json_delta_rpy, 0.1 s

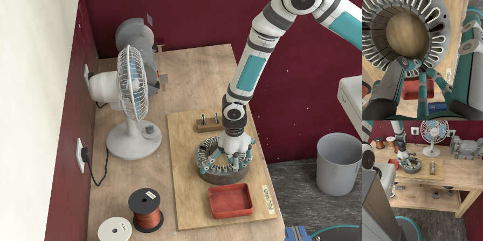R 490 -87 77, 0 0 -100, -46 89 0, 18, tips 0 -18 146, 106 -34 135, 10 13 147, -9 13 146, -106 -34 135. Camera 707 1025 1288, -4 -75 -66, -99 13 -9

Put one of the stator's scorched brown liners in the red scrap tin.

{"arm": {"position": {"x": -0.1, "y": 0.0, "z": 4.1}, "grip": 0.02, "index": {"index_x": -1.4, "index_y": 0.4, "index_z": 1.2}, "little": {"little_x": 1.4, "little_y": 0.4, "little_z": 1.2}}}
